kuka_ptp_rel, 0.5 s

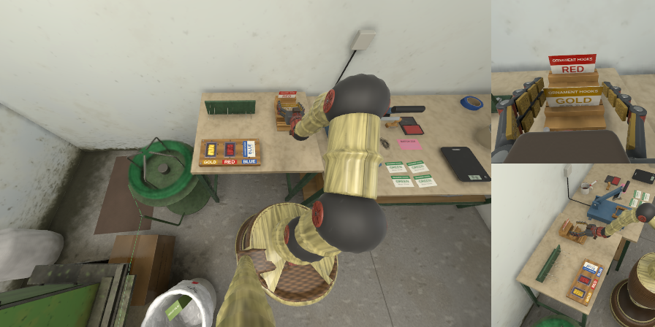R joints 15 7 54 95 -13 -47 5, 728 -137 907, 94 -8 -34, -8 -100 0, 102. Torso joints 138. Base. Camera 40 183 1608, 43 -4 -90, -10 -99 0

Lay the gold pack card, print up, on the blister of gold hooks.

PTP_REL {A1 -6.73, A2 -8.81, A3 -4.60, A4 7.04, A5 3.21, A6 16.32, A7 -6.87}
GRIP(100.0)
